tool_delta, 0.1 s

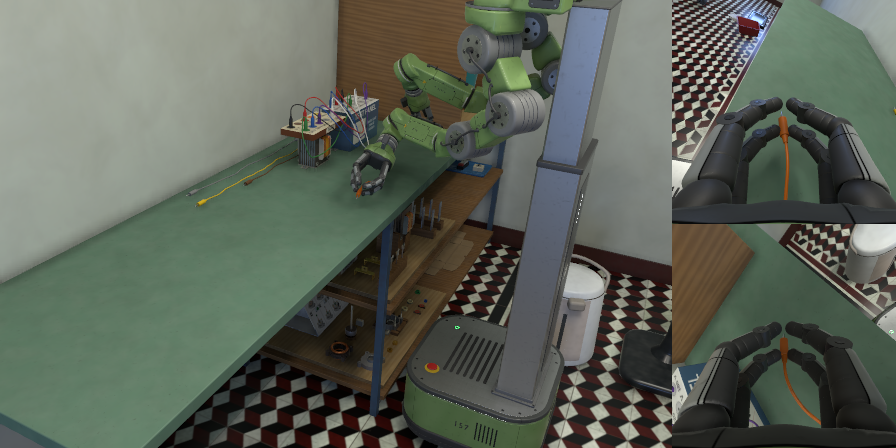R 315 610 2074, 31 78 55, 35 44 -83, 3, tips 18 -10 146, 18 10 146, -18 11 147, -18 -11 147. L 92 666 1592, -44 49 -75, -89 -31 32, 3, tips 18 9 147, 18 -10 147, -18 -11 147, -18 12 147. Base. Camera 742, 1 44 90, 100 -3 0

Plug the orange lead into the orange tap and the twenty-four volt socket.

R499496498500499502501t500500500i500500500m500477489r500522489 L501502498500498496499i500500500m500510496r500487495 B500500500
